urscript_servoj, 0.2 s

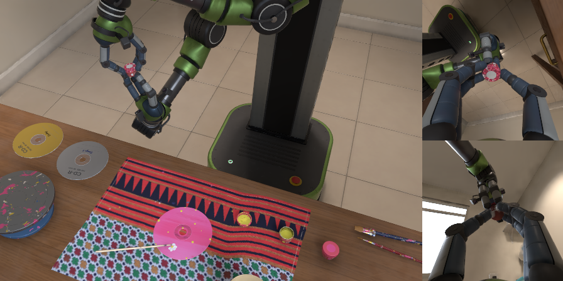R joints 22 4 53 145 -109 -105, 437 -320 92, 9 -18 98, -42 -90 -12, 11, tips 0 -8 143, 12 15 146, -12 24 148. L joints -58 49 66 -9 -87 -165, 442 -333 120, -13 14 -98, 74 -64 -19, 22, tips 0 20 144, 12 -19 146, -12 -20 146. Torso joints 465. Camera 1110 140 702, -64 -24 -73, -36 93 1
servoj([0.3792, 0.0685, 0.9203, 2.5366, -1.9077, -1.8374]) # right
rq_move(233) # right
set_thumb([0.000, -0.008, 0.143]) # right
set_index([0.012, 0.015, 0.146]) # right
set_middle([-0.012, 0.024, 0.148]) # right
servoj([-1.0111, 0.8609, 1.1531, -0.1560, -1.5271, -2.8852]) # left
rq_move(210) # left
set_thumb([0.000, 0.020, 0.144]) # left
set_index([0.012, -0.019, 0.146]) # left
set_middle([-0.012, -0.020, 0.146]) # left
set_torso([0.465])

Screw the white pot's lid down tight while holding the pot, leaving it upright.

servoj([0.3805, 0.0693, 0.9226, 2.5352, -1.9037, -1.8317]) # right
rq_move(255) # right
set_thumb([0.000, 0.013, 0.131]) # right
set_index([0.012, -0.003, 0.137]) # right
set_middle([-0.012, -0.003, 0.137]) # right
servoj([-1.0125, 0.8588, 1.1534, -0.1550, -1.5313, -2.8830]) # left
rq_move(239) # left
set_thumb([0.000, -0.003, 0.134]) # left
set_index([0.012, 0.001, 0.138]) # left
set_middle([-0.012, 0.001, 0.138]) # left
